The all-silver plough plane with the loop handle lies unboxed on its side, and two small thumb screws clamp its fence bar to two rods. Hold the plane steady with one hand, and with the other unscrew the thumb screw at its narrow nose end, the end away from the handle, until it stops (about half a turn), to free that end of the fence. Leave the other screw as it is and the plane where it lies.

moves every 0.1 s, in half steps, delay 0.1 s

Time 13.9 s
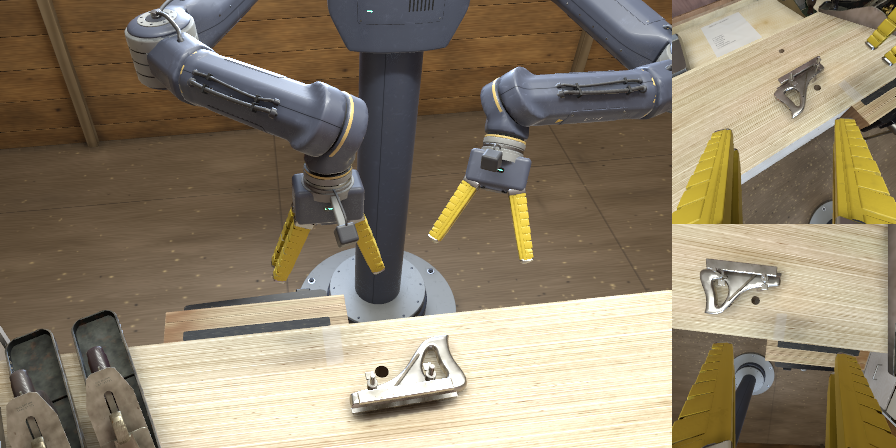C545 R493676403498599485401496485110e431625471 L551683417477571433405501532110e644650488

hold
hold
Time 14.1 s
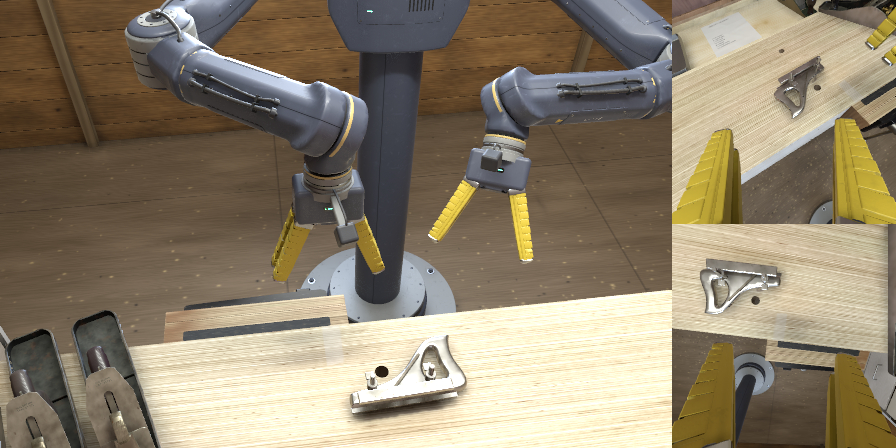C545 R493676403498599485401496485110e431625471 L551683417477571433405501532110e644650488

hold
hold
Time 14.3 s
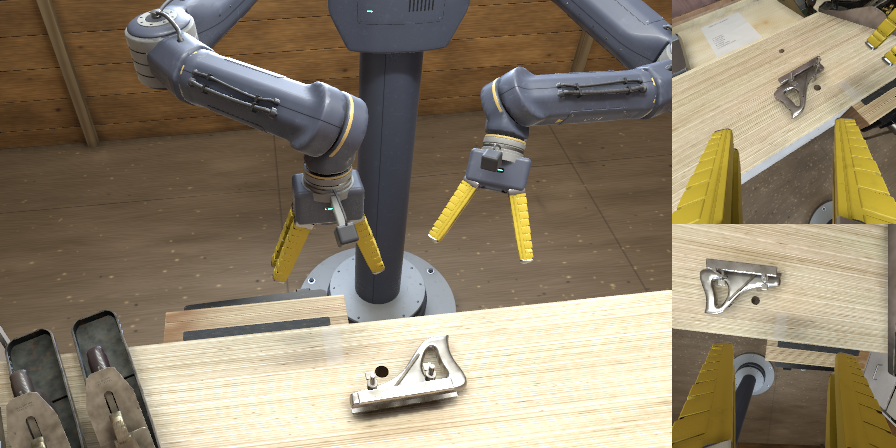C545 R493676403498599485401496485110e431625471 L551683417477571433405501532110e644650488

done
